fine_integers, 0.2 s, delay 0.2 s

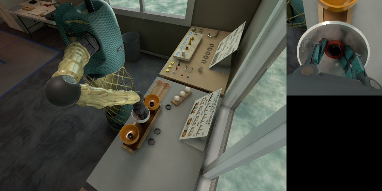R 494 -307 173, 1 0 -100, 95 -32 0, 54. Base. Camera 828 -752 1144, -33 51 -80, 90 43 -10
49439,-30663,17259,25471,18349,73,5407,0,0,0

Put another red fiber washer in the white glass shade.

49360,-30615,16153,25802,17895,61,4447,-2,1,1
